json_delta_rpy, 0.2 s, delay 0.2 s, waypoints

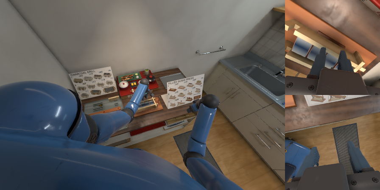R 551 -179 1108, 30 2 -95, 63 -76 18, 64. L 597 234 944, 0 0 -100, 89 -46 0, 30. Base. Head 24 54. Camera 97 30 1742, 54 24 -81, 41 -91 0

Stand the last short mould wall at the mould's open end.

{"right": {"position": {"x": -0.5, "y": -0.1, "z": 0.0}}, "left": {"position": {"x": -29.8, "y": 107.0, "z": -2.7}, "rotation": {"roll": 0.3, "pitch": 0.0, "yaw": 22.7}}, "base": {"forward": 0.1, "left": -0.2, "turn_left": 0.0}, "head": {"pan": -0.5, "tilt": -0.2}}
